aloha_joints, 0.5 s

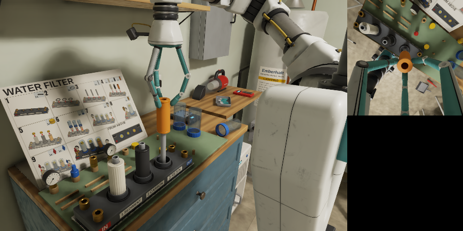R joints 127 30 -96 107 -60 93 -26, 383 -20 242, 1 0 -100, 21 -98 1, 32, tips 0 -24 199, 21 12 199, -17 9 199. Torso joints 323. Base. Camera -37 363 433, 66 -65 -38, -70 -71 2
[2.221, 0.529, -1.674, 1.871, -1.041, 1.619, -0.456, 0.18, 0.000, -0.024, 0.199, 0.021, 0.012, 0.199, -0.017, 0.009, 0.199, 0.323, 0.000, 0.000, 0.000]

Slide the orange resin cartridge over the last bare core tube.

[2.140, 0.534, -1.745, 1.970, -1.153, 1.501, -0.401, 0.10, 0.000, -0.014, 0.196, 0.008, 0.003, 0.195, -0.004, 0.001, 0.194, 0.323, 0.000, 0.000, 0.000]
